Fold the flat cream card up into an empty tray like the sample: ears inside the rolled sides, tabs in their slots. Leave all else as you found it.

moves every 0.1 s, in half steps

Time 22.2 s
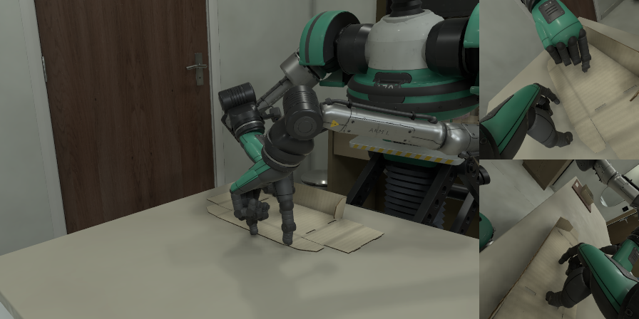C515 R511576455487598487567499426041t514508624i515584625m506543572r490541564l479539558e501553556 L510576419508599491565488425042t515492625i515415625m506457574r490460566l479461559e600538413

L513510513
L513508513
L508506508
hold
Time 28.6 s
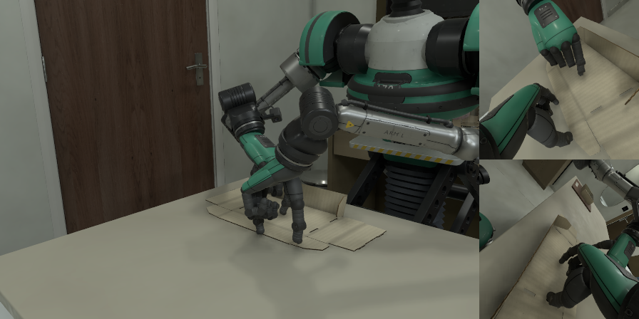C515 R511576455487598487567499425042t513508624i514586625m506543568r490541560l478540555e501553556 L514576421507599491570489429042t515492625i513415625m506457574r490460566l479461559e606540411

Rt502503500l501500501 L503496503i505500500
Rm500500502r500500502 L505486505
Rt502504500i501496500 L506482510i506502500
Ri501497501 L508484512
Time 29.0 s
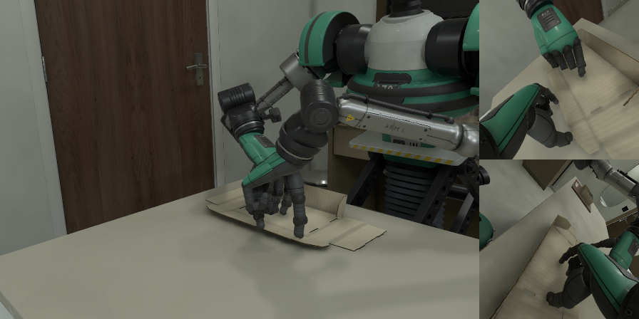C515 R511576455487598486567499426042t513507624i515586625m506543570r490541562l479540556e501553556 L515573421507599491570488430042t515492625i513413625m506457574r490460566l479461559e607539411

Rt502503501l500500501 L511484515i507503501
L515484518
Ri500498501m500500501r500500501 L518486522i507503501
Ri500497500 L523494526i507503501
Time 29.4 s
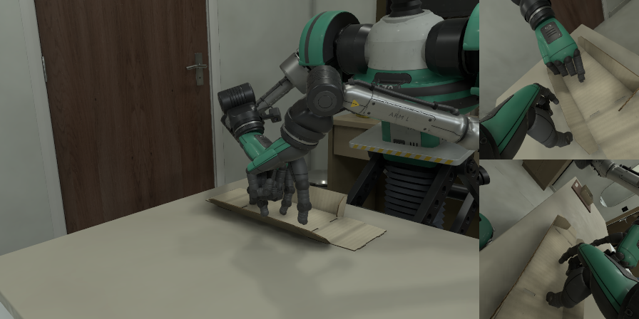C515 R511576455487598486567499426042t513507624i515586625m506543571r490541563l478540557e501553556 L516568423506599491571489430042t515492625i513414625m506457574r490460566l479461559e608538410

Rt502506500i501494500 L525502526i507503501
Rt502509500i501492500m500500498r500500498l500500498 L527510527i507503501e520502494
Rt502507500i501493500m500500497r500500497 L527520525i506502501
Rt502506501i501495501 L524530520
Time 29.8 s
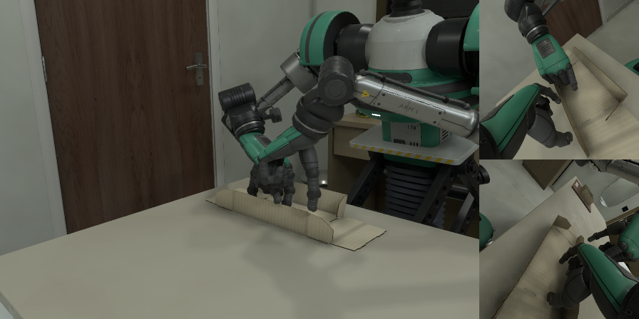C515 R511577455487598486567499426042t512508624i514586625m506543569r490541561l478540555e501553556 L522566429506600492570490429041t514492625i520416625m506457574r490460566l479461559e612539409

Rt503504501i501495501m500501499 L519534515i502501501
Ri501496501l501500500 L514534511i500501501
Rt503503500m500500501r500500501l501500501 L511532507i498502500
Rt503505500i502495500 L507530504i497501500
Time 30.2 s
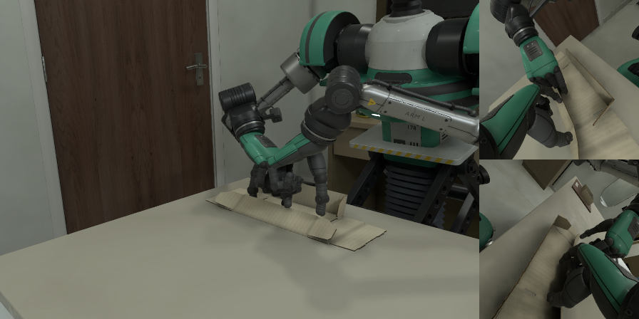C515 R511576455487598486567499426042t512508624i514586625m506544568r490541561l479540555e501553556 L525569433506599492569490429041t514492625i522415626m506457574r490460566l479461559e616541409

L504532501i497501500
L503530497i497500500
Rt503504501i501496501 L501528494
Rt503503501m500500501 Li498499500
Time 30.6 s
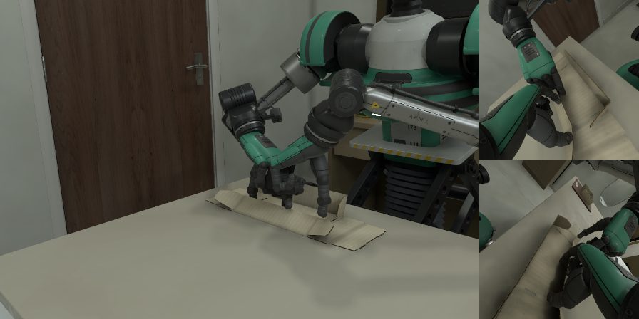C515 R511577455486598486567499425042t512508624i514586625m506543569r490541562l479540556e501553556 L526570434505600493569491428041t514492625i518416625m506457574r490460566l479461559e617542409

Ri501497501r500500501l500500501 Li497499500
Rt503502501m500500502
Rr500500502 Li496498501
Rl500500501 Li498499501
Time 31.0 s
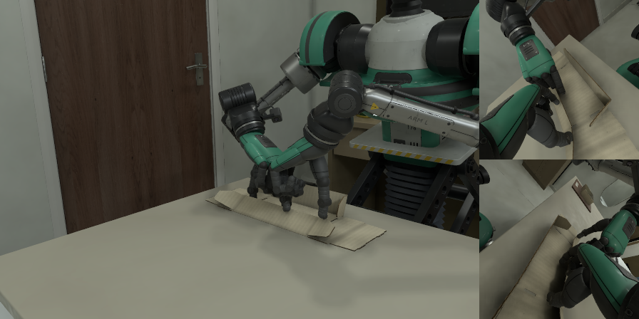C515 R511576455486598486567499426042t512508624i514586625m506543571r490541563l479540557e501553556 L526571433506599492570490429041t515492624i513415626m506457574r490460566l479461559e617542409

Rm500500501
Rt503503500i501496500 Lt500498500i502500500
Rt503504500m500500499r500500499 Lt500488499i503511499m500500499r500500498l500500499
Rl501500499 L499518496t501476497i504523497m500500497r500500497l500500497
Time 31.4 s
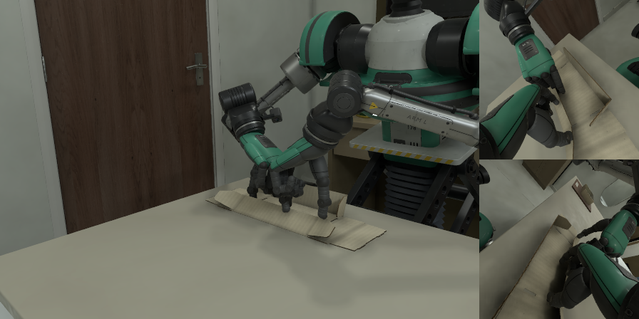C515 R511577455486598487567499426042t512508624i514586624m506543571r490541563l478540557e501553556 L526571433507599491570489429037t516489624i513418625m506457573r490460565l479461559e617542409

L495506493t501471496i504528496r500500497
Rt503503501i501497501 L489492487t501487498i503513498m500500497r500500497l501500497
L479482477t499518502i500483502m500500502r500500502l500500502
Rm500500501l500500501 L470484469500500498500t498525503i499471502m500500502r500500502l500500502
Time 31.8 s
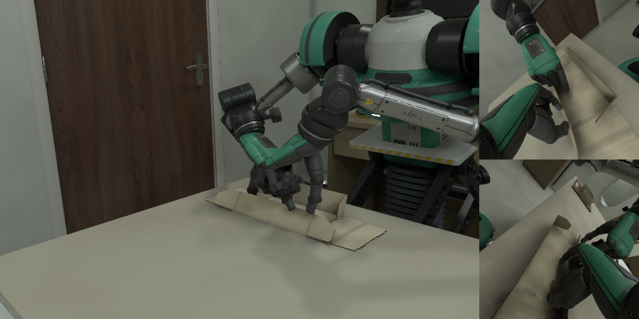C515 R511577455487598487567499426042t512507624i514586625m506543571r490541563l479540557e501553556 L524569430508599491569488429024t516479624i515425625m506457572r490460564l479461557e614540409

Rt502502501i501498501r500500501 L477494474i500473501m500500504
Li500484499r500500502l500500502
Rm500500501 L495504495t500502500
Rr500500501 Li500498499
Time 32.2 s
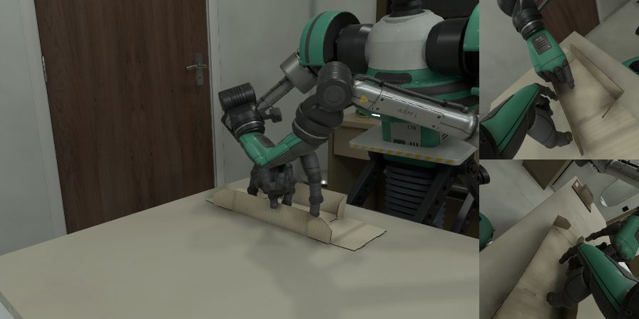C515 R511576455487598487567499426042t513508624i514586625m506543572r490541564l479540558e501553556 L522568428508599491569488429047t515492624i515404625m506457575r490460566l479461560e612539409

R497502497500500500500t502504500i501496500 Li500502500
Rm500500499r500500499 Li500504500
Rt502503500l500500499 Li500506501
Rm500500498 Li500507501
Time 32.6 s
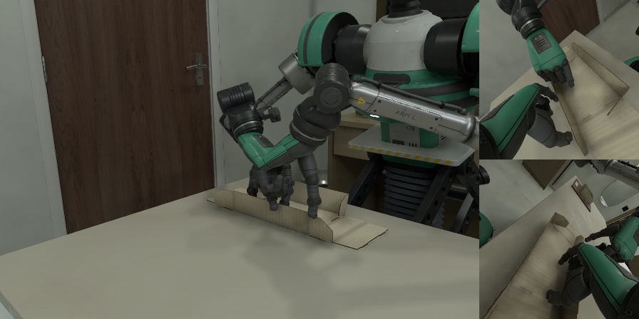C515 R510576455486598487567499426037t515511624i515582625m506543571r490541563l479540557e500553556 L521568427509599491569488429044t515492624i515409625m506457575r490460566l479461560e611539409

Li500506501
R500504500t501500500 Li500504500
R498512500i500501501 L507508479505500495500
R500520500m500500501 L520516449510498490500
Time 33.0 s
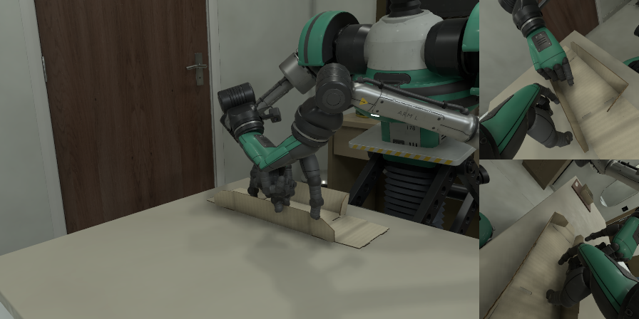C515 R511576455486598486567499426037t515511624i515582625m506543570r490541563l478540557e500553556 L522569425511599493569488429041t515492624i515414625m506457575r490460566l479461560e612539409

R500530500t500499500l500500501 L526522428513498489500
R500540500502500498500i500502500r500500501 L528526422513498487500
R498544502m500500501 L534522423515498489500
L545516426513498495500
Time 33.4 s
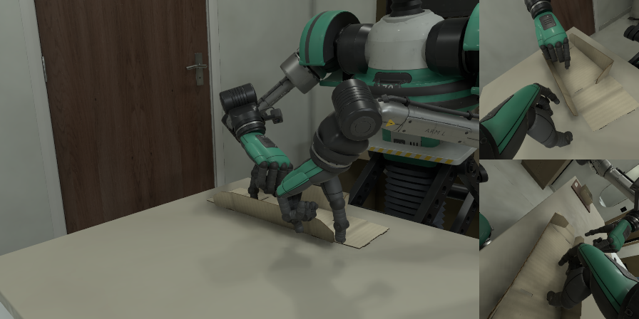C515 R511576455486598485566498425038t513509623i514580625m506543571r490541564l478540558e501553557 L530572410518598503569490429041t515492624i515414625m506457575r490460566l479461560e614538408

Rm500500501 L554512453509500498500
L556506490504500499500
Rm500500501r500500501 L546504525
L534502540
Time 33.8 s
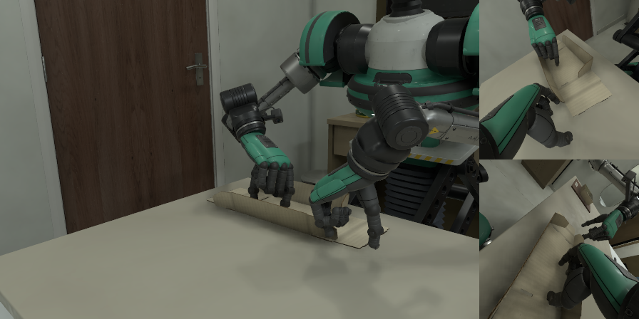C515 R511577455486598485566498425038t513509623i513580625m506543572r490541564l478540558e501553557 L541573410518598506570492429041t515492624i515414625m506457575r490460566l479461560e624539406

Ri502504501 L518502547498500502500
Rl501499501 L501502549495502505500
L487500548490502510500e516502500
L478500544487502513500
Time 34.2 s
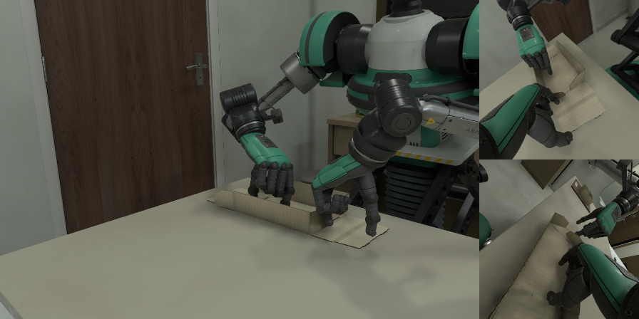C515 R511576455486598485566498425038t513509623i514580625m506543573r490541565l479539559e501554557 L542573420513599500570491429041t515492624i515415625m506457575r490460566l479461560e630541407

L471504539487502513500
L464508533492502510500
L460512524495500505500
L459512518
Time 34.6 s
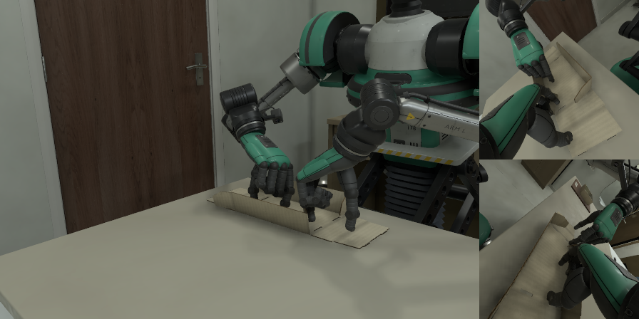C515 R511576455486598485566498425038t513509623i514580625m506543573r490541565l479539559e501554557 L535574427506600493570491429041t515492624i515415625m506457575r490460566l479461560e628542407

L469510510i500500501
hold
L512504492
L538502484i500500499
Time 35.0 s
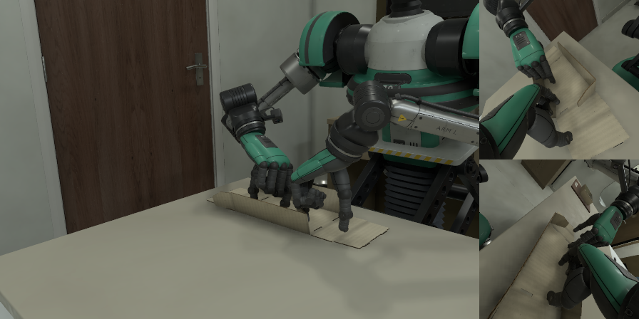C515 R511576455486598485566498425038t513509623i514580625m506543573r490541565l479539559e501554557 L535575427506600493570491429041t515492624i515415626m506457575r490460566l479461560e626543408

L552502469
L547502453
L531498443
L515494444
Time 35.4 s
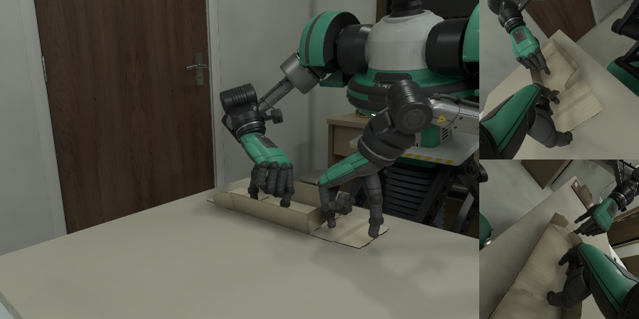C515 R511576455486598485566498425038t513509623i514580625m506543573r490541565l479539559e501554557 L544574418506600494570491429041t515491624i515415625m506457575r490460566l479461560e636541407

L503494460
L497498479
hold
hold
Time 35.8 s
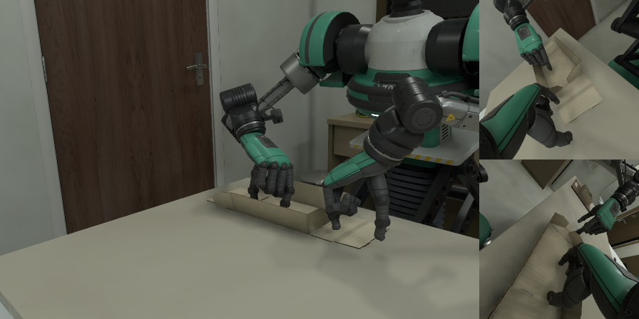C515 R511576455486598485566498425038t513509623i514580625m506543573r490541565l479539559e501554557 L545573415506600494570491429041t515491624i515415625m506457575r490460566l479461560e636539406

R496542501 L509496504497476493500
L523490509494450488500
R498540502 L530486513491438486500
L532488513493436484500
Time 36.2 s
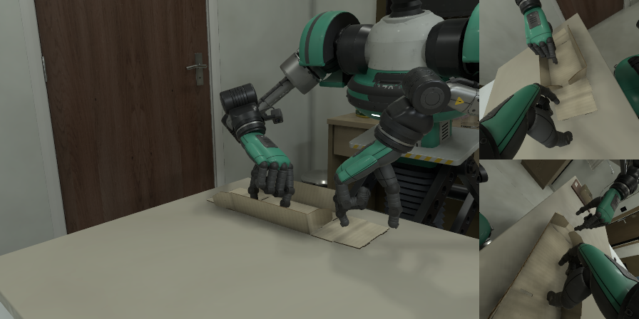C515 R511576455486598485566498425038t513509623i514580625m506543573r490541565l479539559e501554557 L550570417516598492588482456041t515491624i515415625m506457575r490460566l479461560e642537406

R500538502 L539492511496418489500
L550498507499396494500
L547506509500386498500
L539518511502388500500
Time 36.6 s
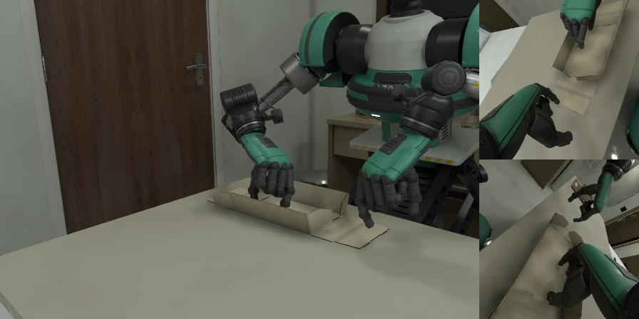C515 R512576455486598485566498425038t512509623i513580625m506543573r490541565l479539559e501554557 L560570420520598505594479526041t515491624i515415625m506457575r490460566l479461560e654532407

R498538502 L523528517498396508500e519504508
L512532521493410513500
L500532516492444510500
L489530512497476503500
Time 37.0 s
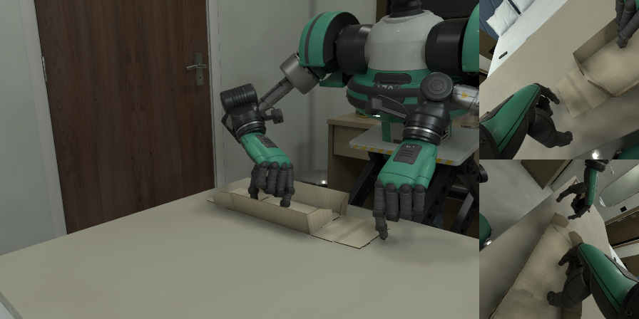C515 R511576455486598485566498425038t512509623i513580625m506543573r490541565l479539559e501554557 L563576424508599508569488571041t515491624i515415625m506457575r490460566l479461560e656535409

L478522516
L472514523
L478514518
Li503499501
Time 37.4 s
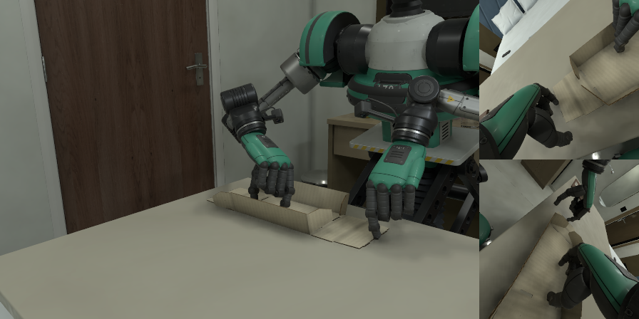C515 R512576454486598485566498425038t512508624i513579625m506543573r490541565l479539559e501554557 L560576427507599507567490573040t515491624i513416624m506457575r490460566l479461560e651540409

hold
L490514508505506497500i504498502
hold
L490512506i505498501
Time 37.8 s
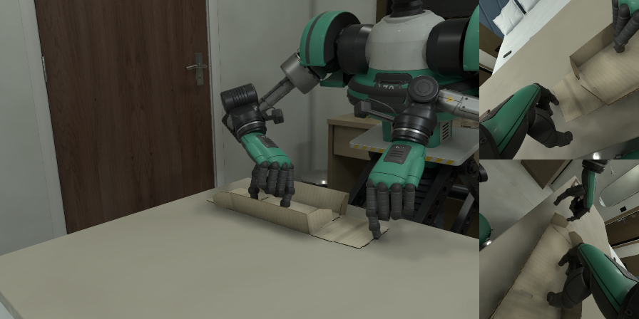C515 R512576455486598485566498425038t512508624i513579625m506543573r490541565l479539559e501554557 L560576427507600506567490573040t515491624i512416626m506457575r490460566l479461560e651541409

L488500506i506498501
L488486506
L487478505510510502500i507498501
L489478504514516509500i507498500
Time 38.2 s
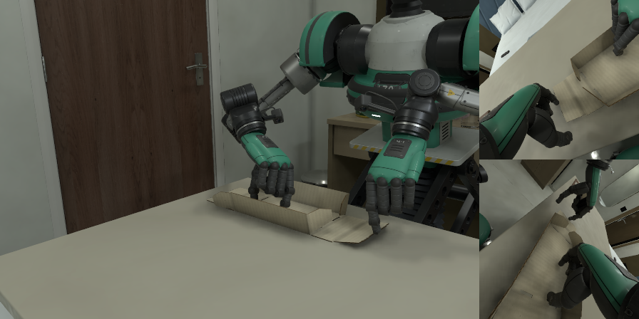C515 R512576455486598485566498425038t512508624i513579625m506543573r490541565l479539559e501554557 L560573427507599509569488572041t515491624i513415626m506457575r490460566l479461560e650540409

L491482502523524517500i508498500
L492484498531528525500
L490488500537524529500i508498501
L487492501539516527500
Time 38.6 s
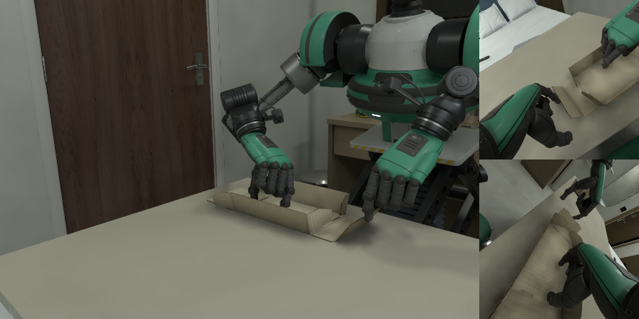C515 R512576455486598485566498425038t512508623i513580625m506543573r490541565l479539559e501554557 L559569427493595529580488559041t515491624i519414626m506457575r490460566l479461560e664529410

L487496503537508525500i504499500
L487496501534500524500
L487500501525498518500i500500499
L487502501516498512500i499500500
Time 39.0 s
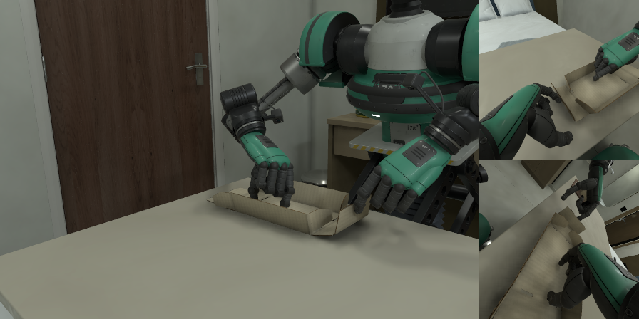C515 R511576455486598485566498425038t512509623i513580625m506543573r490541565l479539559e501554557 L557568429480586548582488555041t515491624i520415625m506457575r490460566l479461560e671520411

L489508502i498499500
L491514502504500501500
L494518501i498498500
L497522497i500499500
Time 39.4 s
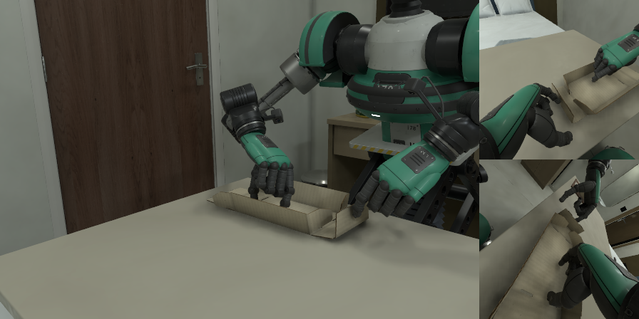C515 R511576455486598485566498425038t512509623i513580625m506543573r490541565l479539559e501554557 L556570430479584550582488556041t515491624i517414625m506457575r490460566l479461560e671521412

L499522496i499499500
L499522496i499499500
L497522497
L494518501i499499500
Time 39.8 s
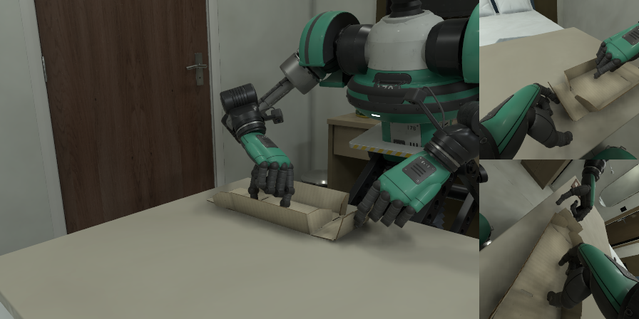C515 R511576455486598485566498425038t512509623i513580625m506543573r490541565l479539559e501554557 L556574430479584550582488555041t515491624i516414625m506457575r490460566l479461560e671522412

L494512501
hold
hold
hold
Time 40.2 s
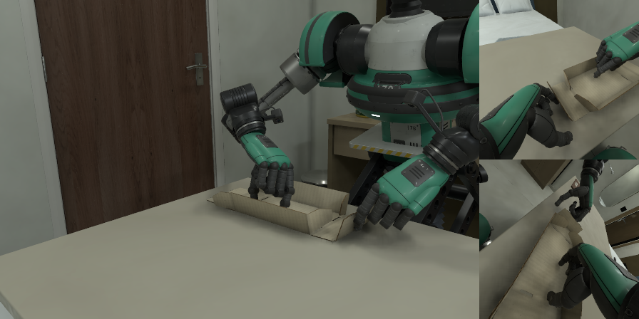C515 R511576455486598485566498425038t512509623i513580625m506543573r490541565l479539559e501554557 L556575430479584550582488556041t515491624i515414625m506457575r490460566l479461560e671523412

L490488498499502496500t500495500i500506500
L482476500496502491500t500490500i500511500
L477470503492502488500t500489500i500512500
L476472507489502485500t500495500i501503500e452538487
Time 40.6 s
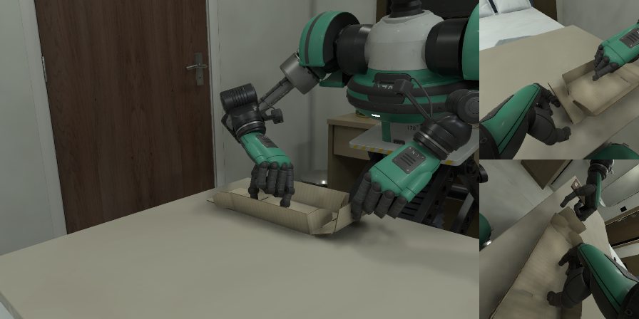C515 R511576455486598485566498425038t512509623i513580625m506543573r490541565l479539559e501554557 L553570430484587546582485555027t515482625i514424625m507457575r490460566l479461560e667528411

L473474510485504482500t501491499i502512499m500500498r500500499l500500499
L469476511482506480500t502475494i504527493m500500497r500500497l500500497
L466480513482510480500t504461485i506540484m500500497l501500497
L467482511482514482500t499506501i499492502m500500502r500500501l500500501
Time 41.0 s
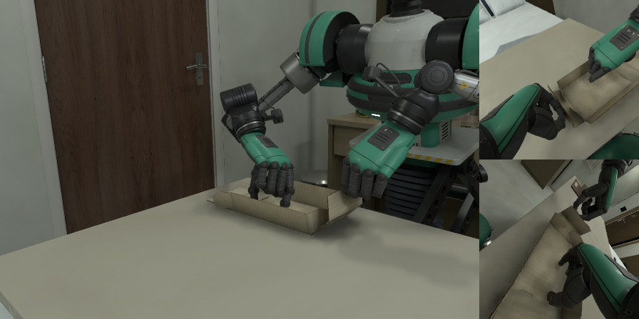C515 R511576455486598485566498425038t512509623i513580625m506543573r490541565l479539559e501554557 L548565433498593535583481553000t516459619i518449619m507457572r490460564l479461557e652536408

L467486509483526484500i497476507m500500502l500500502
L467490509484540488500i496476506
L475496513482556498500i498485502
L482502515481572510500i498489501
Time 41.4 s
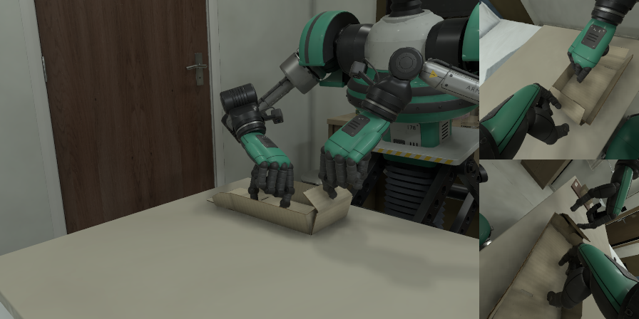C515 R511576455486598485566498425038t512509623i513580625m506543573r490541565l479539559e501554557 L544562435512597521595483527021t515477624i515426626m507457574r490460566l478461559e638539406

L490506510488582518500i499492500
L495508503495588523500i499496500
L497512495502588529500
L497516493507582532500i500502500
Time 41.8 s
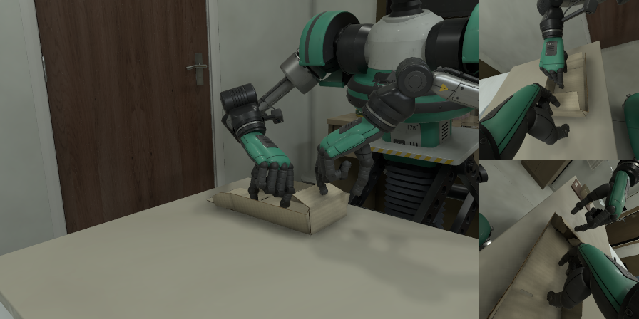C515 R511576455486598485566498425038t512509623i513580625m506543573r490541565l479539559e501554557 L543564436504599512594500466024t515478624i513422626m507457574r490460566l478461559e642538406

L497518493512568529500i501503500
L497518493513552523500i501504500
L499514496510530512500i501504499
L499508496i501505499
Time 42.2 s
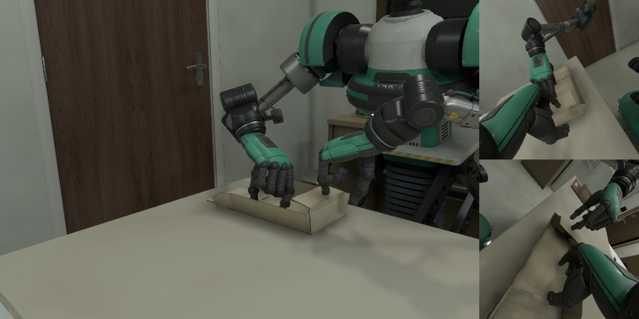C515 R511576455486598485566498425038t512509623i513580625m506543573r490541565l479539559e501554557 L543566436494598519578516439022t515478624i514425625m507457574r490460566l478461559e643541408

L498506498
Li501504500
L498506498500500498500
Li501503500
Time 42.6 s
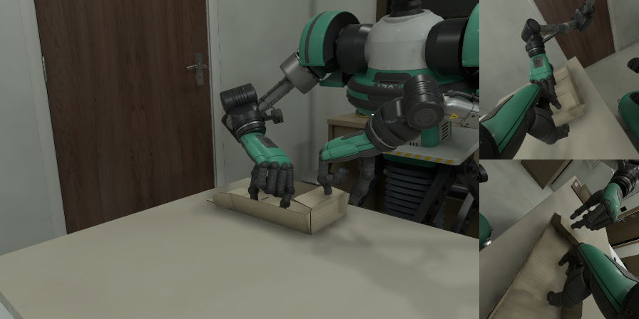C515 R511576455486598485566498425038t512509623i513580625m506543573r490541565l479539559e501554557 L543566436494598519578516439020t515478624i515428625m507457574r490460566l478461559e643541408

Li501503500
hold
R498532502t503500501i502505501
R500514502502500498500t503493502i502511502m500500501
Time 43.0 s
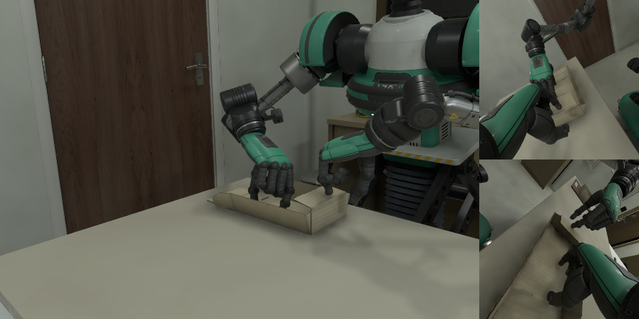C515 R511576455486598485566498425038t512509624i513580625m506543573r490541565l479539559e501554557 L543566436494598519578517439020t515478624i516430625m507457574r490460566l478461559e643541408

R502490502500500500500t503484501i502518501r500500501l500500501
R506460508t503480499i502521499m500500501 Li500501500
R505436513500506498500t501486498i501516497m500500501 L500504498
R494442527510524492500 Li499500500
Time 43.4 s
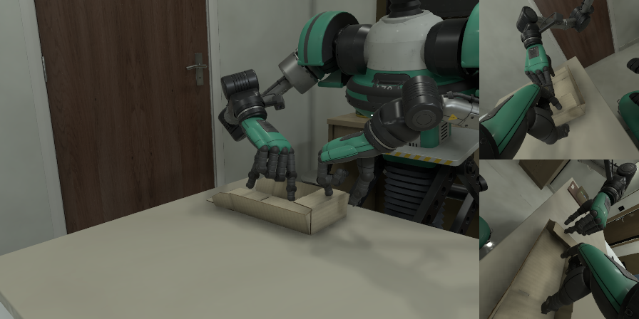C515 R512568457487598486564498423069t515489623i515604624m506543574r490541566l479539560e499552557 L543566435495598520577516439019t515478624i516430625m507457574r490460566l478461559e643542408

R485460531513548487500 Li499499500
R490478516512574484500 Li499499501
R503488497507590485500
R509494488505596489500 Li499499500
